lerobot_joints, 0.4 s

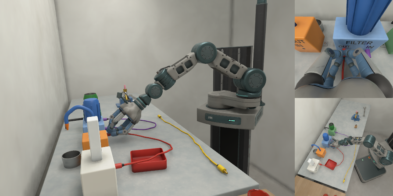R joints -68 116 51 80 -9 -2 128, 607 -308 55, 64 -48 -61, -77 -30 -56, 7, tips 0 -9 158, 10 0 158, 0 17 156, -15 0 157. Torso joints 582. Base. Camera 1236 364 391, -79 -58 -21, -58 81 -6
{"j1.pos": -67.8, "j2.pos": 115.9, "j3.pos": 50.9, "j4.pos": 79.6, "j5.pos": -8.9, "j6.pos": -2.3, "j7.pos": 128.0, "grip.pos": 4, "thumb_x.pos": 0.0, "thumb_y.pos": -8.8, "thumb_z.pos": 157.9, "index_x.pos": 10.4, "index_y.pos": 0.0, "index_z.pos": 158.5, "middle_x.pos": 0.0, "middle_y.pos": 16.9, "middle_z.pos": 156.2, "ring_x.pos": -15.3, "ring_y.pos": 0.0, "ring_z.pos": 156.7, "t1.pos": 582.4, "forward.pos": 0.0, "left.pos": 0.0, "turn_left.pos": 0.0}

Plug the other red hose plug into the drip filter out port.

{"j1.pos": -69.8, "j2.pos": 117.7, "j3.pos": 50.1, "j4.pos": 81.9, "j5.pos": -8.6, "j6.pos": -5.5, "j7.pos": 127.9, "grip.pos": 0, "thumb_x.pos": 0.0, "thumb_y.pos": -2.7, "thumb_z.pos": 154.8, "index_x.pos": -0.5, "index_y.pos": 0.0, "index_z.pos": 152.6, "middle_x.pos": 0.0, "middle_y.pos": 9.4, "middle_z.pos": 153.7, "ring_x.pos": -5.9, "ring_y.pos": 0.0, "ring_z.pos": 153.3, "t1.pos": 582.4, "forward.pos": 0.5, "left.pos": 0.0, "turn_left.pos": -0.1}
